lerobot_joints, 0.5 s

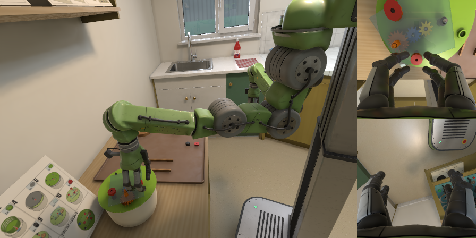R joints 48 -32 38 112 106 164 -32, 251 -384 35, 0 0 -100, 0 100 0, 126, tips 18 -74 147, 18 74 147, -18 74 147, -18 -74 147. L joints 37 9 81 17 127 139 -162, 478 496 162, 0 0 -100, 31 -95 0, 29, tips 19 22 146, 18 -23 146, -18 -22 146, -18 22 146. Torso joints 744. Base. Camera 101 813 647, 45 -74 -49, -88 -46 -12
{"right_j1.pos": 47.8, "right_j2.pos": -31.5, "right_j3.pos": 38.0, "right_j4.pos": 111.6, "right_j5.pos": 105.6, "right_j6.pos": 164.2, "right_j7.pos": -32.2, "right_grip.pos": 100, "right_thumb_x.pos": 18.4, "right_thumb_y.pos": -73.9, "right_thumb_z.pos": 146.7, "right_index_x.pos": 18.4, "right_index_y.pos": 73.7, "right_index_z.pos": 146.7, "right_middle_x.pos": -18.4, "right_middle_y.pos": 73.7, "right_middle_z.pos": 146.7, "right_ring_x.pos": -18.4, "right_ring_y.pos": -73.7, "right_ring_z.pos": 146.7, "left_j1.pos": 36.8, "left_j2.pos": 9.4, "left_j3.pos": 81.3, "left_j4.pos": 17.5, "left_j5.pos": 126.8, "left_j6.pos": 138.7, "left_j7.pos": -161.9, "left_grip.pos": 23, "left_thumb_x.pos": 18.9, "left_thumb_y.pos": 22.1, "left_thumb_z.pos": 146.1, "left_index_x.pos": 18.4, "left_index_y.pos": -22.9, "left_index_z.pos": 146.4, "left_middle_x.pos": -18.4, "left_middle_y.pos": -22.2, "left_middle_z.pos": 146.3, "left_ring_x.pos": -18.4, "left_ring_y.pos": 22.3, "left_ring_z.pos": 146.5, "t1.pos": 744.5, "forward.pos": 0.0, "left.pos": 0.0, "turn_left.pos": 0.0}

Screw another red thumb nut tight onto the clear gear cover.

{"right_j1.pos": 47.8, "right_j2.pos": -31.5, "right_j3.pos": 38.0, "right_j4.pos": 111.6, "right_j5.pos": 105.6, "right_j6.pos": 164.2, "right_j7.pos": -32.3, "right_grip.pos": 100, "right_thumb_x.pos": 18.4, "right_thumb_y.pos": -73.8, "right_thumb_z.pos": 146.7, "right_index_x.pos": 18.4, "right_index_y.pos": 73.6, "right_index_z.pos": 146.7, "right_middle_x.pos": -18.4, "right_middle_y.pos": 73.6, "right_middle_z.pos": 146.7, "right_ring_x.pos": -18.4, "right_ring_y.pos": -73.6, "right_ring_z.pos": 146.7, "left_j1.pos": 36.5, "left_j2.pos": 11.7, "left_j3.pos": 73.8, "left_j4.pos": 25.5, "left_j5.pos": 122.4, "left_j6.pos": 144.3, "left_j7.pos": -126.6, "left_grip.pos": 13, "left_thumb_x.pos": 18.2, "left_thumb_y.pos": 15.1, "left_thumb_z.pos": 146.1, "left_index_x.pos": 18.4, "left_index_y.pos": -15.9, "left_index_z.pos": 146.4, "left_middle_x.pos": -18.4, "left_middle_y.pos": -15.2, "left_middle_z.pos": 146.3, "left_ring_x.pos": -18.4, "left_ring_y.pos": 15.5, "left_ring_z.pos": 146.5, "t1.pos": 744.4, "forward.pos": 0.1, "left.pos": -0.1, "turn_left.pos": 0.0}
